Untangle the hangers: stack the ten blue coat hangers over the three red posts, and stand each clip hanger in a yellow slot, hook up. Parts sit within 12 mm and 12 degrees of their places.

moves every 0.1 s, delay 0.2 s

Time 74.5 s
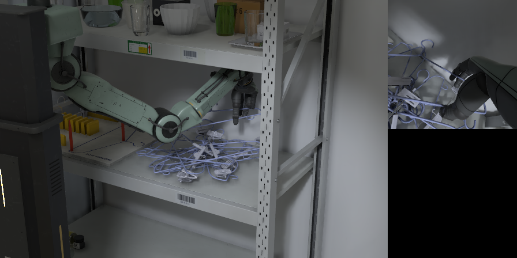C521 R544690782493600503536500593066t520510649i531602649m508588648r487551568e477676712

R497504445509523509500
R497504443509524509500
R496506442508523509500
R496509443507523510500
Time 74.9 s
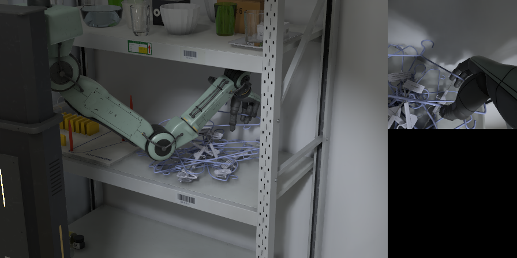C521 R543692762486597519562494578066t520510649i531602649m508588648r487551568e470690696

R496520445502522512500
R497529449497519512500
R498531461495514510500
R499528475495509507500
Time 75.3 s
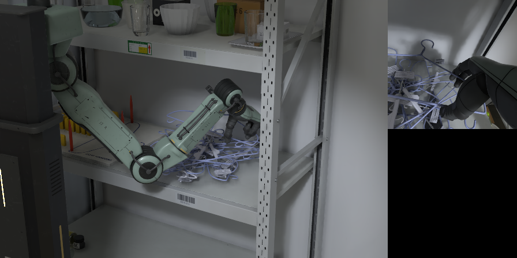C521 R541698737480593532586501552066t520510648i531602649m508588648r487551568e461699684

R499524488497504504500
R499519496
R500513499
R500507500499500500500t504524498i498484500m499498500
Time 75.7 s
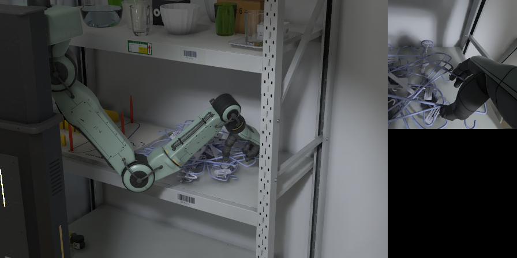C521 R540709728475592530590511541066t520510648i531602649m508588648r487551568e457702681

hold
hold
hold
R500501500
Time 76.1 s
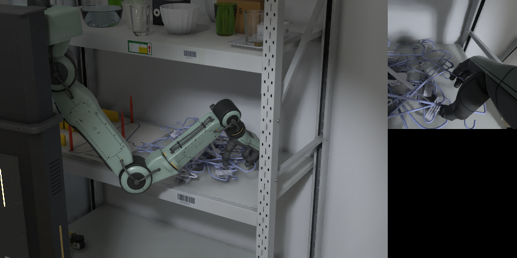C521 R540712728476592529591511541066t521510649i530602650m507588648r487551568e457703681

Rt501512500i500491500m500499500
Rt499500500i500499500m500499500
Rt500499500i500501500m500501500
hold
Rt501501500i499501500m500502500
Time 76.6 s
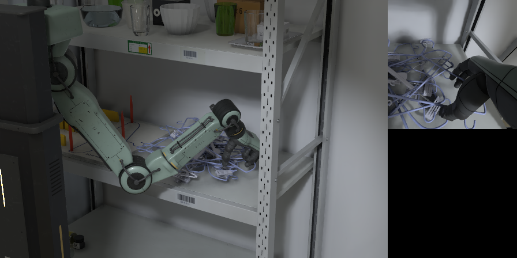C521 R540712728476592529591511541068t520508649i531603649m507588648r487551568e457703681

Rt501500500i499501500m500502500
Rt501497500i499505500m500506500r500500501
Rt500493500i500509500m500513501r500498505
Rt499490500i500512500m500519501r500499506
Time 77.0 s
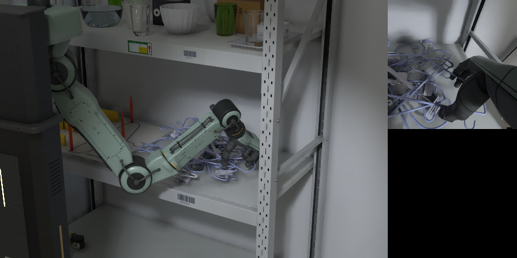C521 R540712728476592529590511541072t520506648i530605649m507590648r487551568e457703681

Rt499491500i501515499m501519501r500499507
Rt499492500i500506501m501515501r500499506
Rt500496500i500503500r500499505
Rt500499500i500499501m500504500r500499503
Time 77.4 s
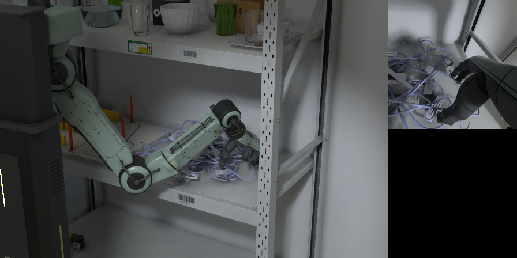C521 R540712728475592529590511541102t520495648i531621649m508612650r487550575e457703681

Rt500501500i500499500
Ri500497500
Ri500498500
hold
